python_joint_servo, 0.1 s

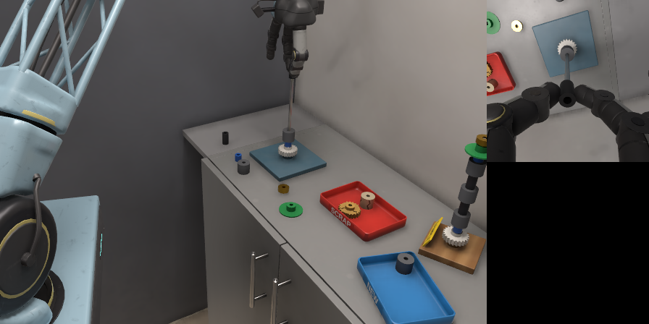R joints -60 44 -24 66 17 72 -53, 619 604 1074, 1 1 -100, -1 100 1, 12, tips 0 -19 176, 30 94 176, 0 16 178, -30 101 174. Torso joints 479. Camera 276 -498 1514, 17 83 -53, 98 -20 1
arm.servo_j([-1.046, 0.775, -0.416, 1.153, 0.302, 1.261, -0.928])
arm.gripper.move(0.012)
arm.move_thumb(0.000, -0.019, 0.176)
arm.move_index(0.030, 0.094, 0.176)
arm.move_middle(0.000, 0.016, 0.178)
arm.move_ring(-0.030, 0.101, 0.174)
torso.move(0.479)

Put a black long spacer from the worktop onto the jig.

arm.servo_j([-1.086, 0.781, -0.441, 1.233, 0.294, 1.144, -0.924])
arm.gripper.move(0.000)
arm.move_thumb(0.000, -0.013, 0.174)
arm.move_middle(0.000, 0.006, 0.174)
